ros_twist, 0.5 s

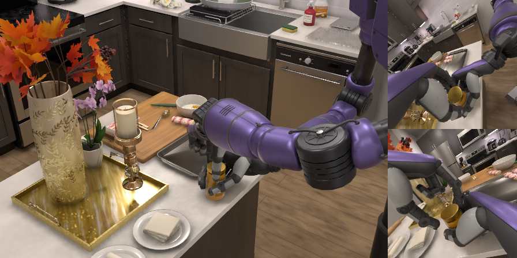R 695 -178 65, 79 45 -41, 50 -87 0, 29, tips 28 53 216, 41 105 218, 11 113 217, -18 77 98, -39 73 89. L 669 -190 145, 0 0 -100, 12 99 0, 74, tips 27 -32 218, 42 -134 220, 11 -131 219, -17 -69 113, -37 -67 102. Camera 925 1186 1149, -11 -85 -52, -99 14 -1

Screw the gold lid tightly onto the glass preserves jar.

right_twist: {linear: {x: 0.000, y: 0.000, z: 0.000}, angular: {x: 0.00, y: 0.00, z: 0.00}}
right_gripper: {position: 0.014}
right_thumb: {thumb_x: -0.006, thumb_y: -0.010, thumb_z: 0.003}
right_index: {index_x: 0.000, index_y: 0.006, index_z: 0.001}
right_middle: {middle_x: 0.001, middle_y: 0.007, middle_z: 0.002}
right_ring: {ring_x: 0.001, ring_y: -0.001, ring_z: -0.002}
right_little: {little_x: 0.000, little_y: 0.000, little_z: 0.000}
left_twist: {linear: {x: -0.005, y: 0.016, z: 0.089}, angular: {x: 0.01, y: 0.00, z: 0.21}}
left_gripper: {position: 0.077}
left_thumb: {thumb_x: 0.000, thumb_y: 0.000, thumb_z: 0.000}
left_index: {index_x: 0.000, index_y: 0.003, index_z: 0.000}
left_middle: {middle_x: 0.000, middle_y: 0.002, middle_z: 0.001}
left_ring: {ring_x: 0.000, ring_y: -0.001, ring_z: 0.002}
left_little: {little_x: -0.001, little_y: -0.001, little_z: 0.003}
